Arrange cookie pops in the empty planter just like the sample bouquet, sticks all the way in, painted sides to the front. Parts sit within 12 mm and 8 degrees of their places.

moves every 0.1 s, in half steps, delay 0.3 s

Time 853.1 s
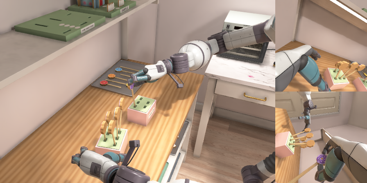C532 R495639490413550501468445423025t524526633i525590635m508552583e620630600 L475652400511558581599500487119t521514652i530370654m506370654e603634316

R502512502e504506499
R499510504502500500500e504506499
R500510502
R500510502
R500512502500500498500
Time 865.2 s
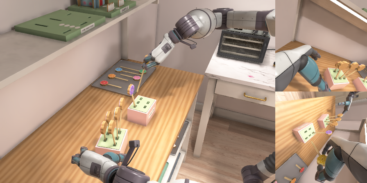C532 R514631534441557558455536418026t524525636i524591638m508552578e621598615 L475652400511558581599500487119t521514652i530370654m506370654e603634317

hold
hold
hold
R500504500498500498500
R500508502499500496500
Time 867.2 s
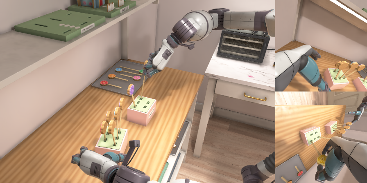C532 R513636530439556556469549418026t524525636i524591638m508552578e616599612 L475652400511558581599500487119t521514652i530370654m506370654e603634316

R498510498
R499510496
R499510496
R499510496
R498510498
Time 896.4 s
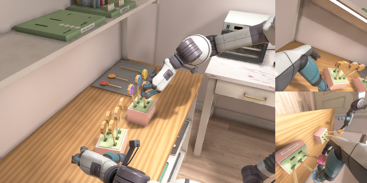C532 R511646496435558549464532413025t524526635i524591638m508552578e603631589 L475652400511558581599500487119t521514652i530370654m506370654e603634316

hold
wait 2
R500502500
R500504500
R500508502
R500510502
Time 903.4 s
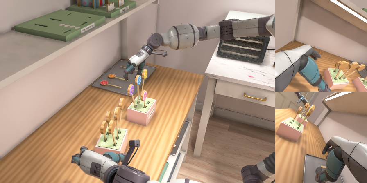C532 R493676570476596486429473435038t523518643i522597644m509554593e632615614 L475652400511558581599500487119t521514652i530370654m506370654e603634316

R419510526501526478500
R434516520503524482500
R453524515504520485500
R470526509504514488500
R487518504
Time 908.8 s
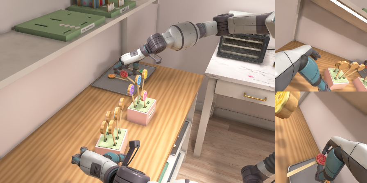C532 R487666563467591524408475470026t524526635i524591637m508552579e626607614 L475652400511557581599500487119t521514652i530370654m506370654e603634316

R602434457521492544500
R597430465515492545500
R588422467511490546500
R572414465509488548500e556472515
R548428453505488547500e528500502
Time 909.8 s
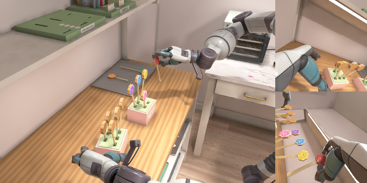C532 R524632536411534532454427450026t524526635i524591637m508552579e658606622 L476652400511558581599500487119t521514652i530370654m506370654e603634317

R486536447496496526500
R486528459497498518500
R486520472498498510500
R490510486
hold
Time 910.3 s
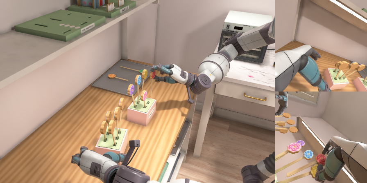C532 R520641519404510526478415452026t524526635i524591637m508552579e649634608 L475652400511558581599500487119t521514652i530370654m506370654e603634316

hold
R502500500
hold
hold
R498504500
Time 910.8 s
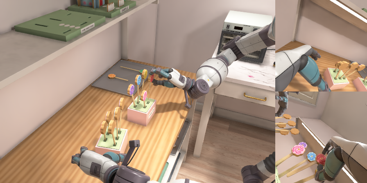C532 R519643516404507526481414452026t524526635i524591637m508552579e647639604 L475652400511558581599500487119t521514652i530370654m506370654e603634316

R498506500
R500512498
R501514496
R500512498
hold
hold
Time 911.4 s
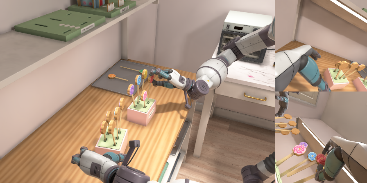C532 R519644515404507526481414452026t524526635i524591637m508552579e647640604 L475652400511558581599500487119t521514652i530370654m506370654e603634316

hold
R498502498
R498504498
R499506496
R500508498
R500508498
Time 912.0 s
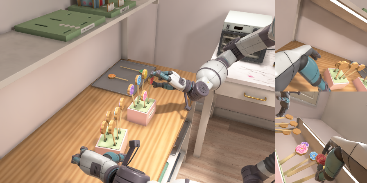C532 R518646515404507526481414452026t524526635i524591637m508552579e647641603 L475652400511558581599500487119t521514652i530370654m506370654e603634316

R500510500
R498510498
R498512498
R498510498
R500510500
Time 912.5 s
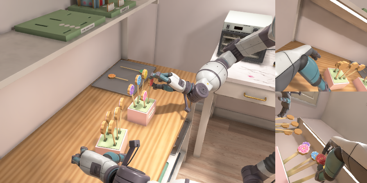C532 R518648515404507526481414452026t524526635i524591637m508552579e647642602 L475652400511558581599500487119t521514652i530370654m506370654e603634316

R500510500
R500512500
R498512498
R498512498
R498512498498502500500
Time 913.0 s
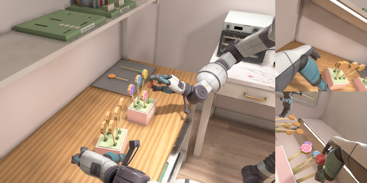C532 R518650514404507526481414452025t524526635i524591637m508552579e647643601 L475652400511558581599500487119t521514652i530370654m506370654e603634316

R498510500
R498510500e494500499
R498510500500500498500
R498512500
R498510500
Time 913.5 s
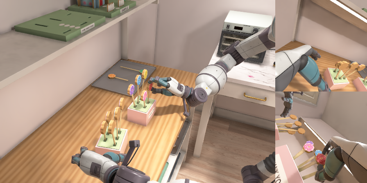C532 R518653514404507526480414453025t524526635i524591637m508552579e647645600 L475652400511558581599500487119t521514652i530370654m506370654e603634316

R500510500
R500510498
R500510498
hold
hold
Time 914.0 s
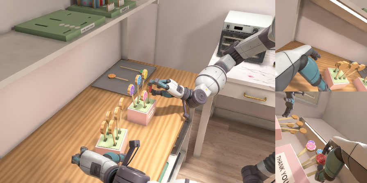C532 R517656514404508526480414453025t524526635i524591637m508552579e646645599 L475652400511558581599500487119t521514652i530370654m506370654e603634316

R500502500m500499501
Rt500501500i500499500
Rt500500501i500500501m500501500
Rt500499501i500500501m500501499
Rt500499502i500500502
Rt498499502i499501503
Rt498498505i499502505
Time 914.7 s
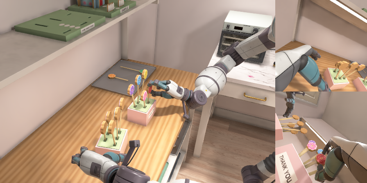C532 R517657513404508526480414453026t524526636i524592638m508552579e646646599 L475652400511558581599500487119t521514652i530370654m506370654e603634316

Rt498498504i499502505
hold
Rt500499501m500500503
Rt500498501i500501500m501500507
Rt501497501i500502499m501500508
Rt500497500m501500508
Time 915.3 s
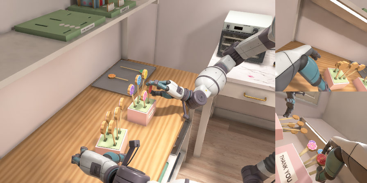C532 R517657514404508526480414453031t522523641i523595645m508552579e646646599 L475652400511558581599500487119t521514652i530370654m506370654e603634316

Rt500498500m500502507
Ri500501500m500502505
Rm500502503
R519498497t500499500
R542494492
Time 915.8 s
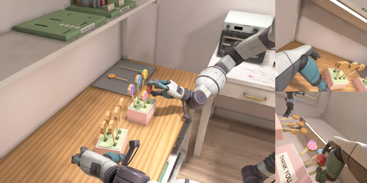C532 R517657513404508526480414453036t523519642i523597644m509553591e646646599 L475652400511558581599500487119t521514652i530370654m506370654e603634316

R565486496
R578476508
R578470520e544456539
R566466529e538448542
R550468530
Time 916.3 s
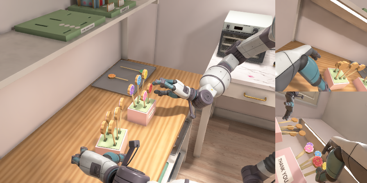C532 R527655513404509526479414453037t523518642i523597644m509554592e650644601 L475652400511557581599500487119t521514652i530370654m506370654e603634316

R538474528
R522482518
R509492507
hold
hold
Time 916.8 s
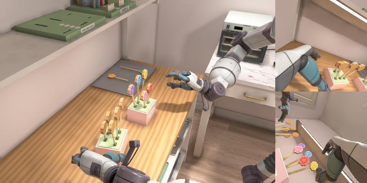C532 R541648520404509526479414453037t523518642i523597644m509554592e660633610 L475652400511557581599500487119t521514652i530370654m506370654e603634316

hold
hold
hold
hold
hold
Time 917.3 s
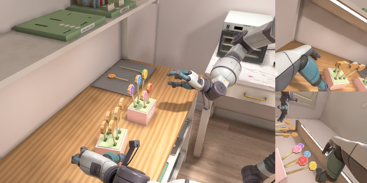C532 R541647520404508526480414453037t523518642i523597644m509554592e661632611 L475652400511558581599500487119t521514652i530370654m506370654e603634316

hold
hold
hold
hold
hold
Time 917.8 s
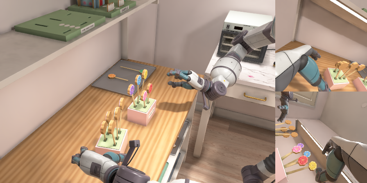C532 R541647520404508526480414453037t523518642i523597644m509554592e661632611 L475652400511558581599500487119t521514652i530370654m506370654e603634316

done
